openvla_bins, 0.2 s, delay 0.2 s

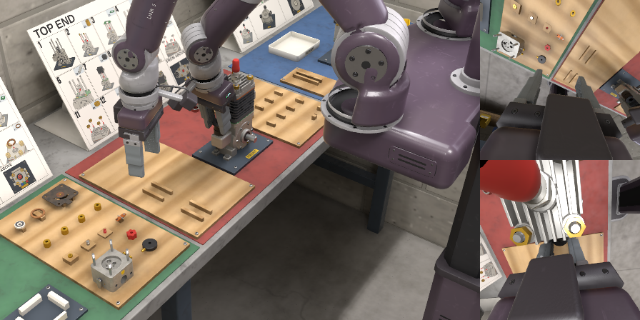R -49 -80 1455, 13 65 75, 82 36 -45, 31. L -178 -4 1238, -2 80 60, 26 -57 78, 68. Base. Camera 1771, 2 -80 -59

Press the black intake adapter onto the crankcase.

128 128 128 128 128 128 48 128 128 128 128 128 128 184 128 128 128
